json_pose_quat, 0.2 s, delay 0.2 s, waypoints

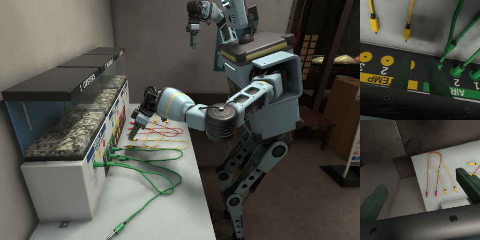R 294 -316 401, 0 0 -100, 0 100 0, 110. L 613 233 86, 51 -1 -86, 3 100 1, 26. Base. Camera 479 1061 545, -8 -90 -42, -100 7 3
{"right": {"position": [0.294, -0.316, 0.401], "rotation": [0.000, 0.000, -1.000, -0.001], "gripper": 0.110}, "left": {"position": [0.613, 0.233, 0.086], "rotation": [0.262, 0.016, 0.965, 0.000], "gripper": 0.026}, "base": [0.000, 0.000, 0.000]}

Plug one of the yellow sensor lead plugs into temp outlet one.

{"right": {"position": [0.295, -0.316, 0.401]}, "left": {"position": [0.597, 0.202, 0.070], "rotation": [0.257, 0.025, 0.966, -0.001]}, "base": [0.001, 0.000, -0.001]}
